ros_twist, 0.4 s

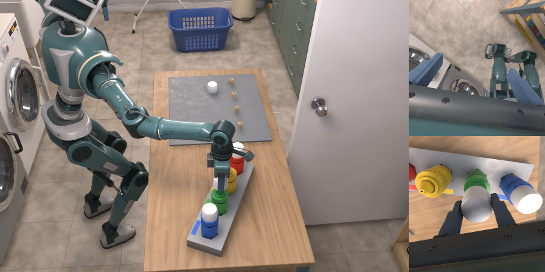R 193 -788 991, -2 0 -100, -55 -83 1, 47. L 286 366 1077, 1 0 -100, 0 -100 0, 110. Base. Camera -344 -1505 2017, 40 61 -68, 83 -55 0

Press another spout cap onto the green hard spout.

right_twist: {linear: {x: 0.001, y: -0.001, z: -0.068}, angular: {x: 0.01, y: 0.00, z: 0.00}}
right_gripper: {position: 0.037}
left_twist: {linear: {x: 0.000, y: 0.000, z: 0.000}, angular: {x: 0.00, y: 0.00, z: 0.00}}
left_gripper: {position: 0.110}
cmd_vel: {linear: {x: 0.000, y: 0.000}, angular: {z: 0.000}}
